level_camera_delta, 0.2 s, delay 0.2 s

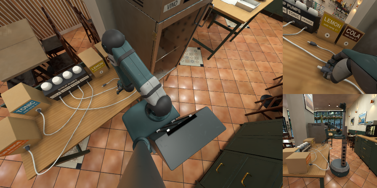R -207 820 412, -28 96 -5, -41 -8 91, 13, tips 15 33 124, 24 61 125, 6 59 125. Base. Camera 1644, 0 92 39, 100 0 0

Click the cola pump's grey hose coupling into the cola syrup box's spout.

R500465525484520503487t501511497i499494499m500494498 B500500500
